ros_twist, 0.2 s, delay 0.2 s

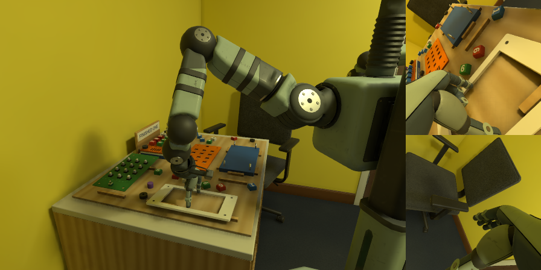R 460 -247 165, 0 0 -100, 100 -10 0, 81, tips 13 -10 103, 18 89 104, 3 90 105, -11 90 102. L 132 479 30, -8 5 -100, -86 51 9, 52, tips 13 3 104, 13 -85 105, 6 -37 62, -8 -34 56. Base. Camera -449 585 433, 92 -21 -33, -23 -97 0

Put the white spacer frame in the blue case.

right_twist: {linear: {x: 0.000, y: 0.000, z: 0.000}, angular: {x: 0.00, y: 0.00, z: 0.00}}
right_gripper: {position: 0.081}
right_thumb: {thumb_x: 0.000, thumb_y: 0.000, thumb_z: 0.000}
right_index: {index_x: 0.000, index_y: 0.000, index_z: 0.000}
right_middle: {middle_x: 0.000, middle_y: 0.000, middle_z: 0.000}
right_ring: {ring_x: 0.000, ring_y: 0.000, ring_z: 0.000}
left_twist: {linear: {x: 0.000, y: 0.000, z: 0.000}, angular: {x: 0.00, y: 0.00, z: 0.00}}
left_gripper: {position: 0.081}
left_thumb: {thumb_x: -0.010, thumb_y: 0.005, thumb_z: -0.006}
left_index: {index_x: 0.000, index_y: -0.004, index_z: -0.005}
left_middle: {middle_x: 0.000, middle_y: 0.000, middle_z: 0.000}
left_ring: {ring_x: 0.000, ring_y: 0.000, ring_z: 0.000}
cmd_vel: {linear: {x: 0.000, y: 0.000}, angular: {z: 0.00}}
